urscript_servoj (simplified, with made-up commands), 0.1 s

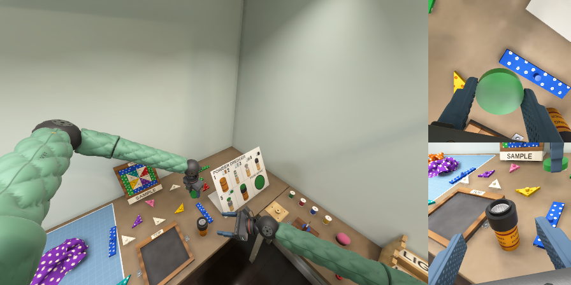R joints 25 49 -66 123 80 -21 139, 511 6 946, 16 93 -34, 98 -18 0, 80. L joints 90 41 -123 109 78 -59 -136, 680 180 924, 1 0 -100, -48 -88 0, 50. Torso joints 865. Base. Camera 152 9 1644, 83 8 -55, 10 -100 0
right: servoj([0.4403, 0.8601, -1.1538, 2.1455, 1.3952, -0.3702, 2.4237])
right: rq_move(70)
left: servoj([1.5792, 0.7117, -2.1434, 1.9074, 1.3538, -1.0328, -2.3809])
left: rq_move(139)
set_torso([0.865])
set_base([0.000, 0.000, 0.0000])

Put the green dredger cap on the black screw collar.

right: servoj([0.4401, 0.8594, -1.1546, 2.1427, 1.3989, -0.3693, 2.4187])
left: servoj([1.5909, 0.7132, -2.1419, 2.0157, 1.3146, -1.0641, -2.2712])
left: rq_move(161)
set_torso([0.867])
set_base([0.000, 0.000, 0.0002])
